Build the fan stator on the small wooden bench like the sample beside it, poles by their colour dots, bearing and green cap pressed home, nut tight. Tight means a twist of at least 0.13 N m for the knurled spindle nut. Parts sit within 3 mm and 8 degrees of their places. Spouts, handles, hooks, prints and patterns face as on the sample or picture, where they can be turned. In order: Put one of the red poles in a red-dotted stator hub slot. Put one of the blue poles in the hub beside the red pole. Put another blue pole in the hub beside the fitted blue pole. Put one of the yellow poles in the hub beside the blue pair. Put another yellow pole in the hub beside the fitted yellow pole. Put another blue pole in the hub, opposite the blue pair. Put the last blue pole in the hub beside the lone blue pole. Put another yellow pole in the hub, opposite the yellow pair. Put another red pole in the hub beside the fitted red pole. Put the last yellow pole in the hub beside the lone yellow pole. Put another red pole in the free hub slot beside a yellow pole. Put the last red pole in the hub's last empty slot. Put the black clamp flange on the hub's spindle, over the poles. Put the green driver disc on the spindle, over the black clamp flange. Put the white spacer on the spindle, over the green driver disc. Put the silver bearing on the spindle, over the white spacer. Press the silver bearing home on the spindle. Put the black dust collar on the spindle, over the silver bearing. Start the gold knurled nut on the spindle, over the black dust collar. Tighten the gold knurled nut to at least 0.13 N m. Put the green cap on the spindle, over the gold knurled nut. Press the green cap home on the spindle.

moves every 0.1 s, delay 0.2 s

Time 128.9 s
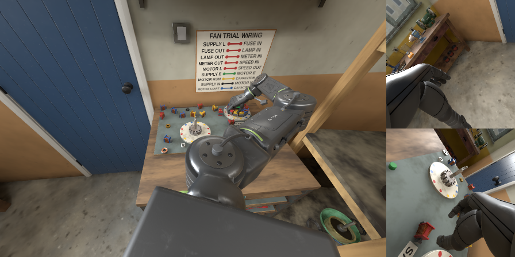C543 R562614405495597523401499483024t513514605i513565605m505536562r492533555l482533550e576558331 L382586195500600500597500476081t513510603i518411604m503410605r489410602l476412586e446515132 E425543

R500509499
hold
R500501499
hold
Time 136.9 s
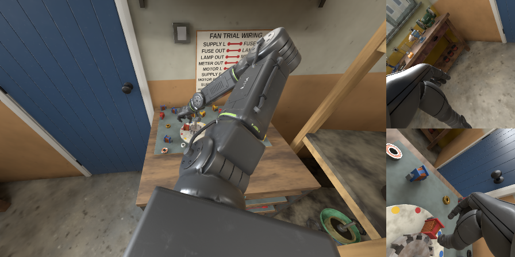C543 R493619394506596528402500521021t512516604i513563605m505536562r491534553l482533549e555526343 L382586195500600500597500476081t513510603i518411604m503410605r489410602l476412586e447515132 E425543

R457491553517484499500
R457494554517484500500r500500501
R458496555518484501500
R458498556518484502500
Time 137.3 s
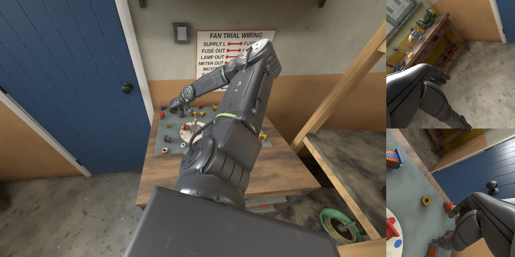C543 R481614408503590543400500506024t512514604i513565605m505536562r491534555l482533550e549534349 L382586195500600500597500476081t513510603i518411604m503410605r489410602l476412586e447515131 E425543

R458500555518484502500
R460503552517485502500
R464505547515487502500
R471508538513489503500
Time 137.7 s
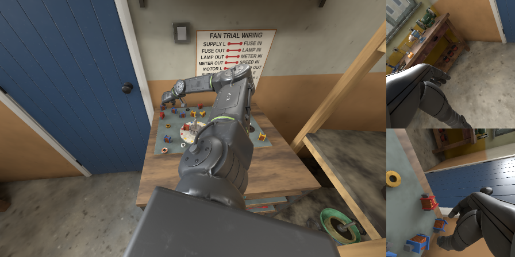C543 R467614427493581558401500488024t512514604i513565605m505536562r491534555l482533550e540550356 L382586195500600500597500476081t513510603i518411604m503410605r489410602l476412586e447515131 E425543

R478510528510492503500
R487512517507495502500
R494511508
R499508503
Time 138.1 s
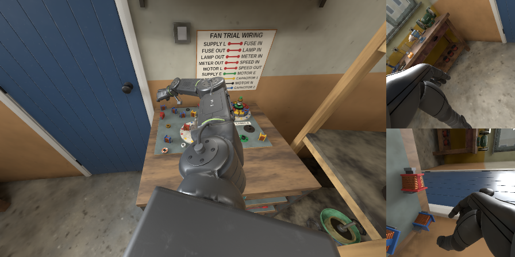C543 R456616440482572567403500475024t512514604i513565605m505536562r491534555l482533550e523561359 L382586194500600500597500476081t513510603i518411604m503410605r489410602l476412586e447515131 E425543

hold
hold
hold
hold
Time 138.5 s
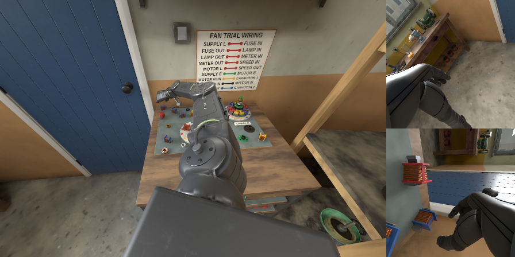C543 R454619443480570569404500473024t512514604i513565605m505536562r491534555l482533550e518564359 L382586194500600500597500476081t513510603i518411604m503410605r489410602l476412586e447515131 E425543

R501506498500499500500
R501514498500498500500
R501518498500497500500
R502518499
R501513498
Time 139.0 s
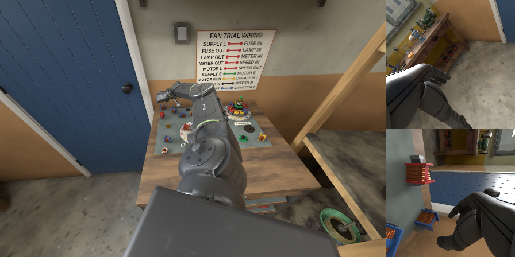C543 R454621443480570569404500472024t512514604i513565605m505536562r491534555l482533550e517566359 L382586194500600500597500476081t513510603i518411604m503410605r489410602l476412586e447515131 E425543

R502509498t500503500i500498500
R501505499t500508500i500492500
Rt500511500i500489500
Rt500504500i500496500r500500499
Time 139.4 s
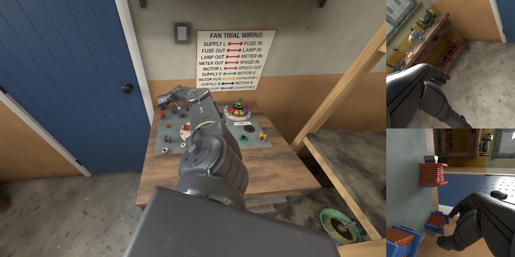C543 R454627443478570568405500470024t512514604i513564605m505536562r491534555l482533550e514570358 L382586194500600500597500476081t513510603i518411604m503410605r489410602l476412586e447515131 E425543

Rt501506498i501495498m500500498r500500497l501500498
Ri501495498m500500497
Rt501510498i501491498l501500498
R501499498m500500497r500500498l501500498
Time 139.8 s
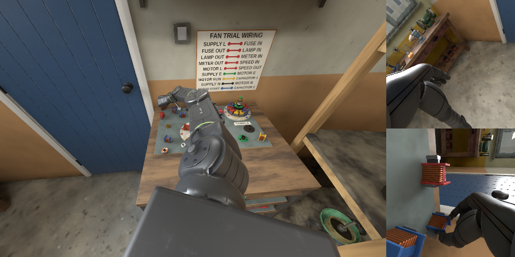C543 R454627443478570568405500470014t512520604i513558605m505536561r491534554l482533549e513571358 L382586194500600500597500476081t513510603i518411604m503410605r489410602l476412586e447515131 E425543

Rr500500498
Rm500500497r500500498l500500498
Rr500500498l500500498
R501496498
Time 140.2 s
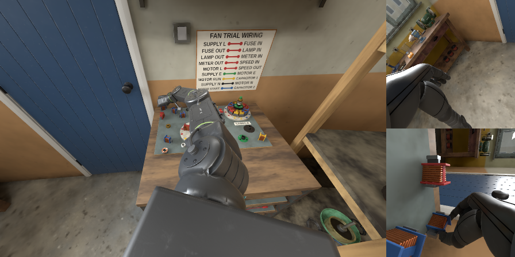C543 R454627443478570568405500470013t512521604i513558605m505536558r492534552l483533547e513571358 L382586194500600500597500476081t513510603i518411604m503410605r489410602l476412586e447515131 E425543

R502489498m500500498r500501498l500501498
R505483494500502500500
R509479486500507500500
R513480478500511500500m500501499r500501499l500501499
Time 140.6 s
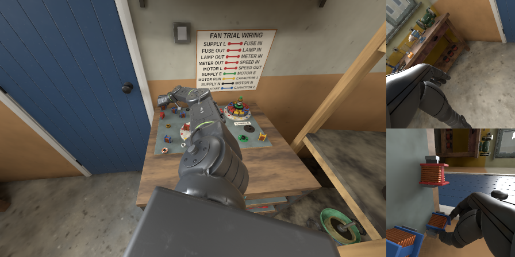C543 R454626443479570568405500470013t513521604i513558605m505536555r492534549l482534544e514570358 L382586194500600500597500476081t513510603i518411604m503410605r489410602l476412586e447515131 E425543

R517484473500514500500
R520489471500515500500e536464495 Le499500501
R520492472500515500500
R516493474501513501500m500501499r500501499
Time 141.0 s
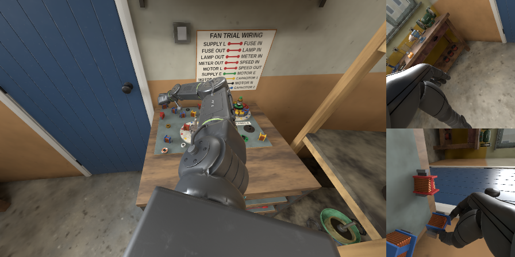C543 R459621437488570570402501482013t513522604i513558605m505537553r492535548l482535543e527560359 L382586194500600500597500476081t513510603i518411604m503410605r489410602l476412586e447515131 E425543

R509494474500511501500
R507498474500510501500
R509500474499510500500e475457496
R515504471499513500500e470459494
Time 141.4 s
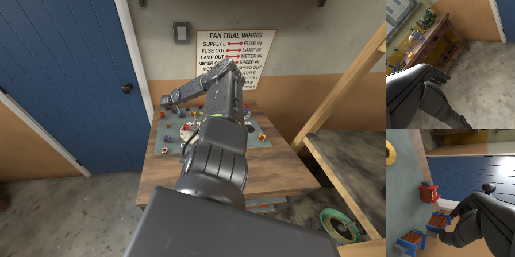C543 R464618429498569572400500497014t513522604i513558605m505538553r492536547l482535543e532545357 L382586194500600500597500476081t513510603i518411604m503410605r489410602l476412586e447515131 E425543

R520507466500517500500e464460492
R521513467500518500500e461471494
R519518473500516499500e461483496
R513519482500511499500
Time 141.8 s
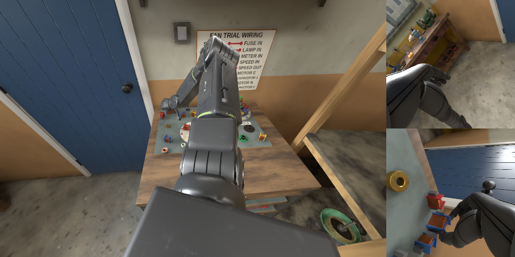C543 R469620420508570571401499512014t513522604i513558605m505538553r492536547l482535543e524531355 L382586194500600500597500476081t513510603i518411604m503410605r489410602l476412586e447515131 E425543

R508517491t500507499i501493499
R503512496t500503500i500497500
Rt500499500i500501500
R501502499
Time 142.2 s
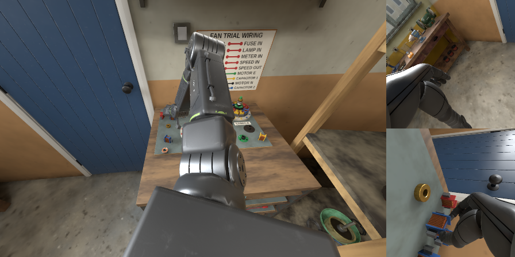C543 R473626414517569570403500524014t513521604i513558605m505538553r492536547l482535543e514528355 L382586195500600500597500476081t513510603i518411604m503410605r489410602l476412586e447515131 E425543

Rt500498500i500502500
Rt500498500i500502500
Rt500496500i500504500
Rt500496500i500502500m500499503r500499502l500499502
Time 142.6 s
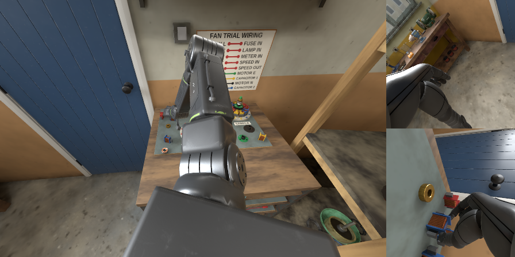C543 R473627414517569570403500524017t513519605i513560605m505538553r492536547l482535543e514530355 L382586195500600500597500476081t513510603i518411604m503410605r489410602l476412586e447515131 E425543

Ri500502500m500500505r500499503l500499504
R501497499t500498500m500500505r500497504
R501493499m500500505r500499505
R501490499497500501500m500499504l500500501
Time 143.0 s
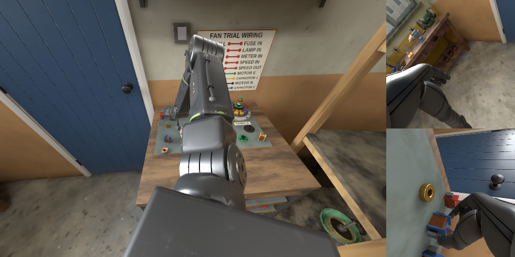C543 R473627414517569570403500524022t512516605i513563605m505538556r492535550l482534546e514530355 L382586194500600500597500476081t513510603i518411604m503410605r489410602l476412586e447515131 E425543

R500489499491500503500m500499504r500501503l500500501e502487495
R500489500484500504500r500500502l501499503e508489496
R501490501480500505500e516493497
R502491502478501506500e528501499
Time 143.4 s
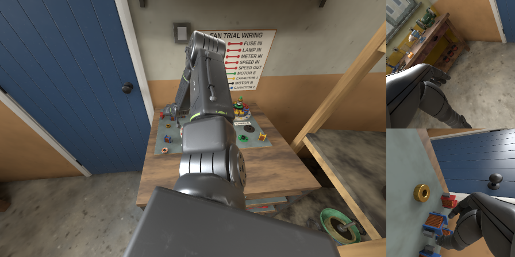C543 R473625414516573566403500524023t512515605i513564605m505537562r492534554l482534548e514528354 L382586195500600500597500476081t513510603i518411604m503410605r489410602l476412586e447515131 E425543

R503491502477501506500e539511501
R504491503477501506500
R503492503478501506500
R502493502478500506500t500499500i500501500
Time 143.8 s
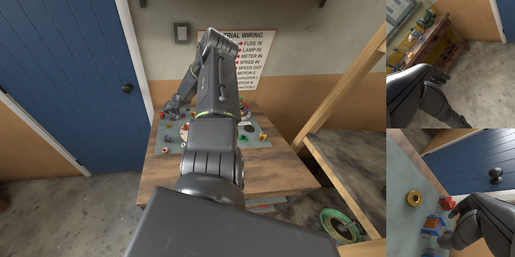C543 R473623414511588546403500525023t512515605i513564605m505537562r492534555l482533550e522526354 L382586195500600500597500476081t513510603i518411604m503410605r489410602l476412586e447515131 E425543

R500493501477500506500
R499493501477499506500
R499492501477499506500
R500492502477499506500
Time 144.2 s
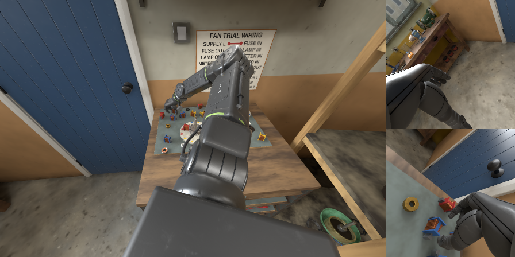C543 R474621415506597522403500525024t512514605i513565605m505537562r492534555l482533550e535537355 L382586194500600500597500476081t513510603i518411604m503410605r489410602l476412586e447515131 E425543

R501492502477500507500
R502493502478500507500
R501493503478500507500
R501495502480500505500
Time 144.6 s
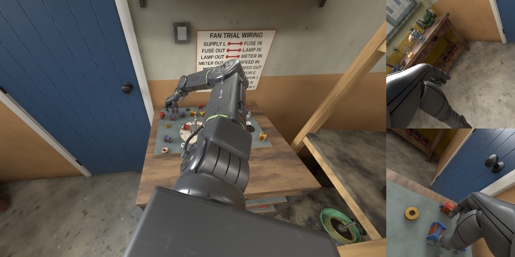C543 R473619415499600496403500525024t512514605i513565605m505537562r492534555l482533550e535546357 L382586195500600500597500476081t513510603i518411604m503410605r489410602l476412586e447515131 E425543

R502500501486500503500
R502504500
hold
hold
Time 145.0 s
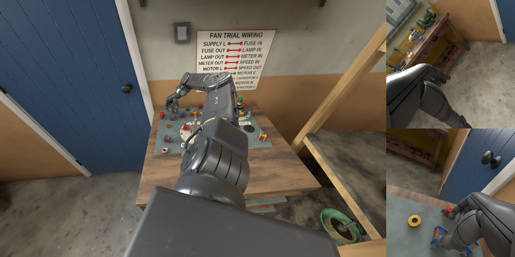C543 R474618415494597476403500525024t512514605i513565605m505537562r492534555l482533550e530556358 L382586194500600500597500476081t513510603i518411604m503410605r489410602l476412586e447515131 E425543

hold
hold
R501507499
R502515499
R503519499500499501500
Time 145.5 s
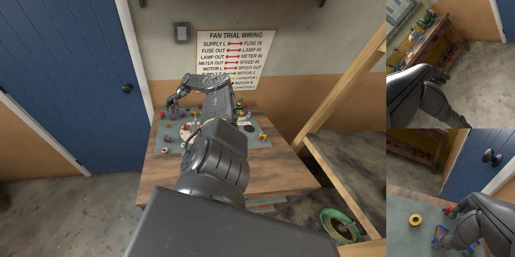C543 R474619416494597475403500525024t512514605i513565605m505537562r492534555l482533550e529558359 L382586194500600500597500476081t513510603i518411604m503410605r489410602l476412586e447515131 E425543

R503518499
R502513499
R501509499t500503500i500497500
R501505499t500509500i500492500
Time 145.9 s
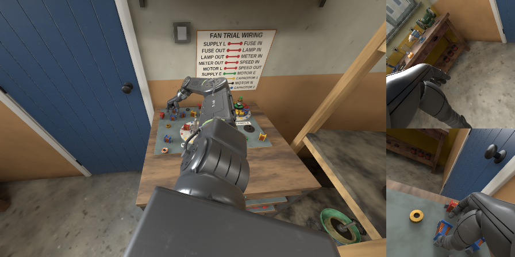C543 R474624416494597475403500524024t512514605i513565605m505537562r492534555l482533550e527561359 L382586194500600500597500476081t513510603i518411604m503410605r489410602l476412586e447515131 E425543

Rt500504500i500495500
Rt501506499i501494499m500500499r500500499l500500499
Rt501508498i501492498m500500497r500500497l500500498
hold
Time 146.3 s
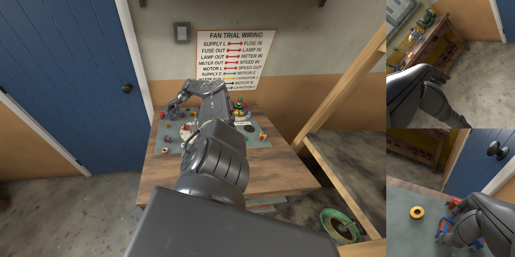C543 R474627416493597475403500524016t512520605i513560605m505537562r492534555l482533550e526563359 L382586194500600500597500476081t513510603i518411604m503410605r489410602l476412586e447515131 E425543

Rt501508498i501492498m500500497l501500498
Rm500500497r500500498l501500498
Rr500500498
R501496498t500508499m500500497r500500498l500500498
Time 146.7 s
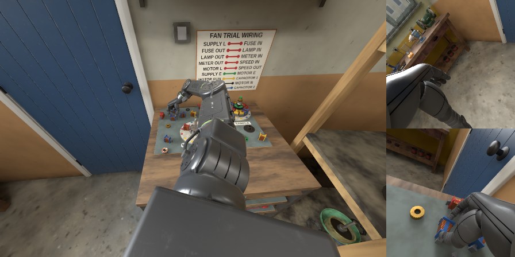C543 R474627416494597475403500524013t513521604i513558605m505537559r492534552l483533547e526563359 L382586194500600500597500476081t513510603i518411604m503410605r489410602l476412586e447515131 E425543

R501489498
R504480497500503500500m500500498r499500498l500500498
R508469493500508500500t501508498m500500498r499500498l500501498
R517464486500514500500e535444491
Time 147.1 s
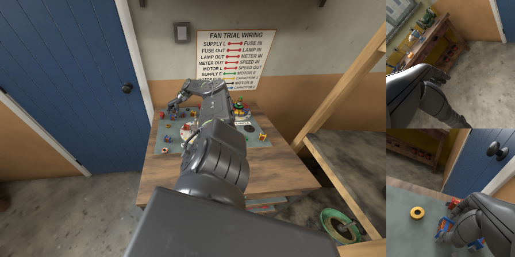C543 R474626416494597475403500524013t512521604i513558605m505537555r492534550l483533545e527562358 L382586194500600500597500476081t513510603i518411604m503410605r489410602l476412586e447515131 E425543

R527463478500518500500e545436482
R537467471500522500500m500501499r500501499l500501499e552440474
R545475466499524500500e556451467
R546483465499523500500e554463464
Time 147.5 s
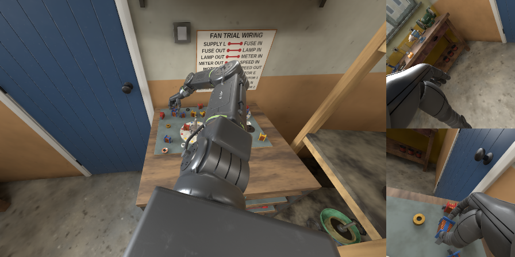C543 R479615412490597477407500538013t513521604i513558605m505537554r491534548l482534544e536547356 L382586194500600500597500476081t513510603i518411604m503410605r489410602l476412586e447515131 E425543

R544490465499521500500e548473464
R537497470499518500500r500501499l500501500e539483469
R529504476499514500500e529492476
R519508484500509500500e520500485
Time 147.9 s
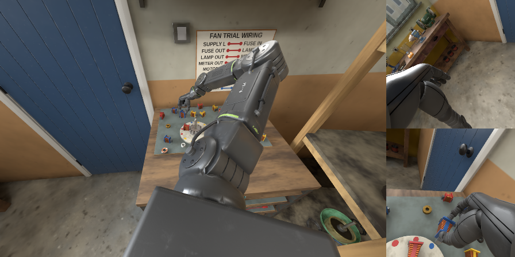C543 R493610402485597480420500560014t513521604i513558605m505538553r492534547l482535543e553532346 L382586195500600500597500476081t513510603i518411604m503410605r489410602l476412586e447515131 E425543

R511511491500505500500e512506493
R505509496
hold
hold
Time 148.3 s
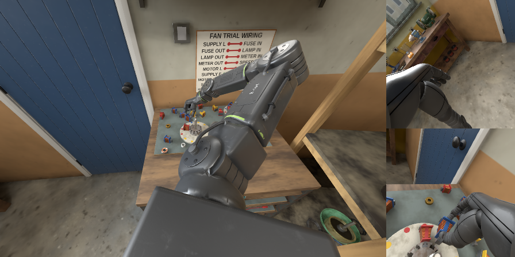C543 R500612397482597482427500569014t513521604i513558605m505538553r492535547l482535543e562531340 L382586195500600500597500476081t513510603i518411604m503410605r489410602l476412586e447515132 E425543

hold
hold
R500500499
R500502499500501500500
R500504499
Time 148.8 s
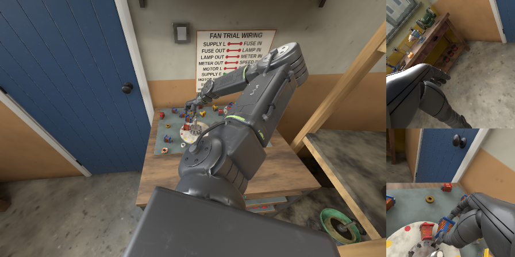C543 R500614397482597481427500569014t513521604i513558605m505538553r492535547l482535543e562532340 L382586195500600500597500476081t513510603i518411604m503410605r489410602l476412586e447515131 E425543

R500505499e502507501
R501506499e504509500
R501506499e504512501
R501506499
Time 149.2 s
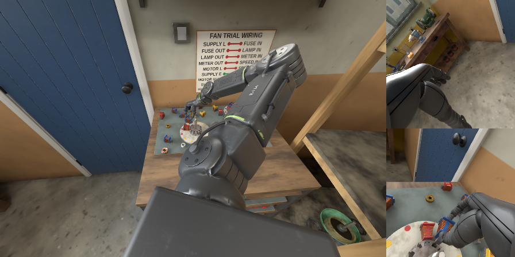C543 R499615397482597481428500569014t513521604i513558605m505538553r492535547l482535543e562533340 L382586195500600500597500476081t513510603i518411604m503410605r489410602l476412586e447515131 E425543

R501505499
R501504499
R502504498e504507499
R501504498e505510499
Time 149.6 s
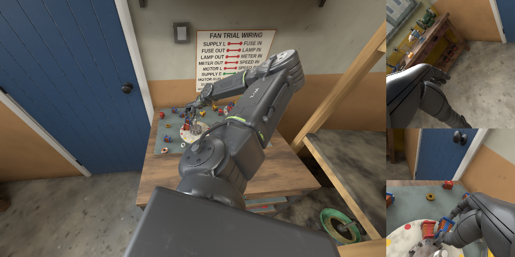C543 R499617397482597481428500569014t513521604i513558605m505538553r492535547l482535543e563536340 L382586195500600500597500476081t513510603i518411604m503410605r489410602l476412586e447515131 E425543

R501505498
R501506499
R501506499
R501506499
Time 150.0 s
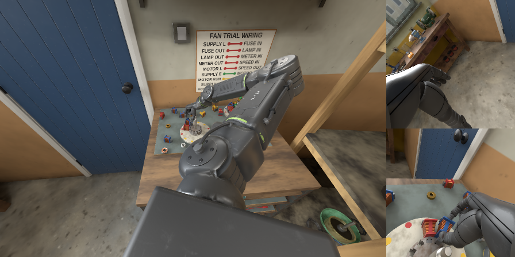C543 R500619397482597481428500569014t513521604i513558605m505538553r492535547l482535543e564539340 L382586195500600500597500476081t513510603i518411604m503410605r489410602l476412586e447515131 E425543

R501506499
R501506499
R501506499
R501505499t501504499i500496499
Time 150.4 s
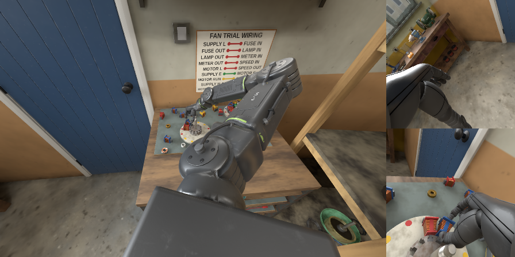C543 R500622397482597481428500569014t513521604i513558605m505538553r492535547l482535543e564540341 L382586195500600500597500476081t513510603i518411604m503410605r489410602l476412586e447515131 E425543

R500503499t501500500i500499500
R500502499t500499500i500501500
Rt499499500i500502500
Rt499498500i500502500
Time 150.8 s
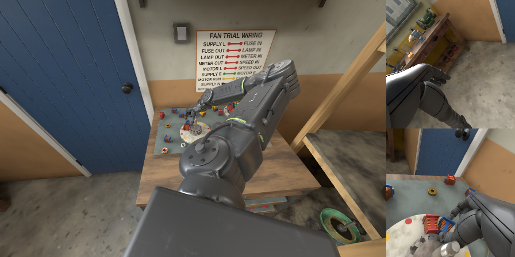C543 R500624397482597481428500570015t513520604i513559605m505538553r492535547l482535543e564542341 L382586195500600500597500476081t513510603i518411604m503410605r489410602l476412586e447515131 E425543

Rt500498500
Rt500497500m500500501r500500501l500500501
Rm500499504r500500503l500498502
R501498499i500501500m500498506r500499503l501497503
R500493499m500499506r500499505l500499503
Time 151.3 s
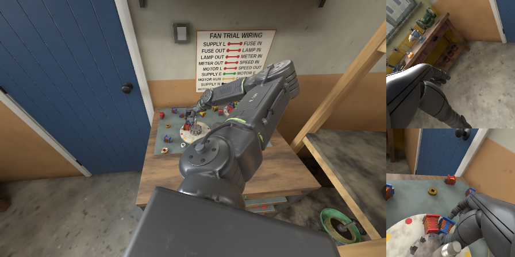C543 R500624397482597481428500570019t512517604i513561605m505538554r492535547l481535543e564542341 L382586195500600500597500476081t513510603i518411604m503410605r489410602l476412586e447515132 E425543

R499487501m500500505l500500502
R494481508503499498500r500500503
R488478516506498495500t500497500i499503500l500500501
R479479527509496491500m500500501r500500502
